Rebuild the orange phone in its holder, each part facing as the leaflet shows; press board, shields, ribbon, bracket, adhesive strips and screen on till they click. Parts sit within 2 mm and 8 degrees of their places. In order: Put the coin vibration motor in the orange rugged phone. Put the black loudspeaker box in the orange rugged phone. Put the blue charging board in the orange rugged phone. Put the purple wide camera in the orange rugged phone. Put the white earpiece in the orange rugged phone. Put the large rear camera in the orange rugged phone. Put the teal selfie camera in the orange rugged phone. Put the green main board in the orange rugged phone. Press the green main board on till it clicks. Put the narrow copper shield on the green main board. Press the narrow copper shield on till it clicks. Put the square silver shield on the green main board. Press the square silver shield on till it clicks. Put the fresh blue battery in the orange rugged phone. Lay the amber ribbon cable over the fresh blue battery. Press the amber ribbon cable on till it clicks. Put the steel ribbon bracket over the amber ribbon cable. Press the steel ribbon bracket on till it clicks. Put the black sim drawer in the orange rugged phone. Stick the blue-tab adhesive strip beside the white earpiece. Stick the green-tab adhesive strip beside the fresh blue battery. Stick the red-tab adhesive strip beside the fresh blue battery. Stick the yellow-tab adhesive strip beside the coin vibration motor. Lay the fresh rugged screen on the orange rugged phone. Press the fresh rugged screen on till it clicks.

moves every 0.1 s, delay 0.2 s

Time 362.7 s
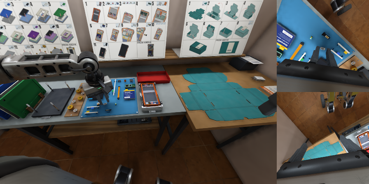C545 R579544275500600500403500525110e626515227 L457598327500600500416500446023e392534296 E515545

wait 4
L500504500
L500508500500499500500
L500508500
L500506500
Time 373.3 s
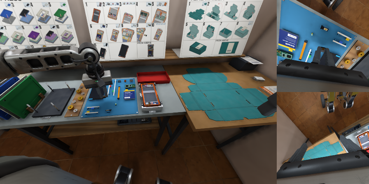C545 R579544275500600500403500525110e626515226 L458591333498600499404498472015e394533298 E515545

L546500522500506502500
L545500522500506502500
L545500522499506502500
L545500523499506502500
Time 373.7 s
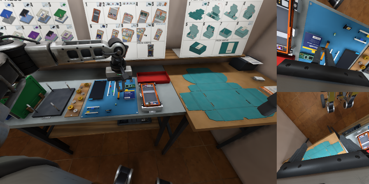C545 R579544275500600500403500525110e626515227 L479591343495600498402494480015e414532313 E515545

L544500522500505502500
L538500519500504501500
L531501516
L521504511501501500500
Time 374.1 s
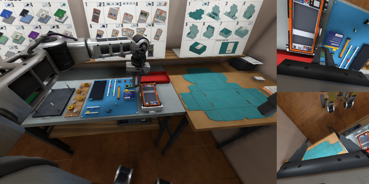C545 R579544275500600500403500525110e626515227 L498591353491599496401490489015e437532320 E515545

L513505507501501500500
L506504504
hold
hold
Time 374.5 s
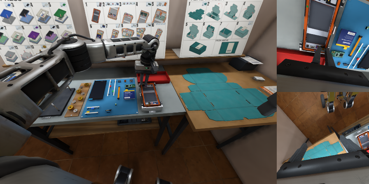C545 R579544275500600500403500525110e626515227 L507593357490599496401490490015e451533320 E515545

hold
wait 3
L500502500
L500503500499500500500
L500504500
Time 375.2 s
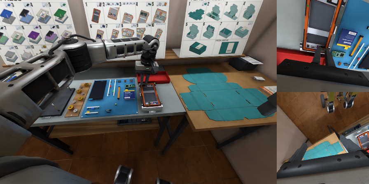C545 R579544275500600500403500525110e627515226 L507593357491600497401490490015e451534320 E515545

L500503500
hold
hold
hold
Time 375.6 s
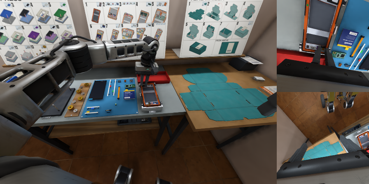C545 R579544275500600500403500525110e627515226 L507594357491599496401490491015e452534320 E515545

L500500500500500500503
hold
hold
hold
hold
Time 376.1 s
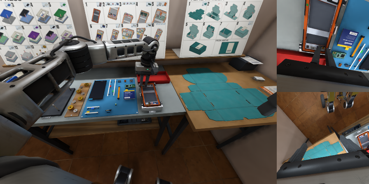C545 R579544275500600500403500525110e627515226 L507594357491599496401490491018e452534320 E515545

hold
L500496500
L498491499500499500500
L489490491501491500500
L478492483502482500500
L474495480503474499500
L474498480503468499500
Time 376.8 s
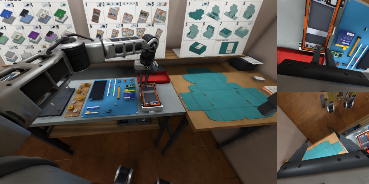C545 R579544275500600500403500525110e626515226 L505592355491599496402490485018e448533320 E515545

L475500480503465499500
L476500481502465499500
L476500481502466499500e469498493
L476500481502465499500e469497489
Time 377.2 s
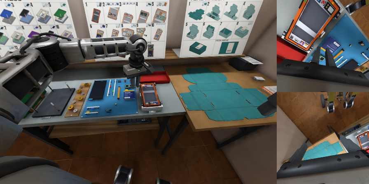C545 R579544275500600500403500525110e626515226 L493590347493600498419493442018e431532319 E515545

L476500481502465499500e470499489
L476501481501465499500e470501487
L477502482501465498500e471501486
L477504482501466498500e472500485
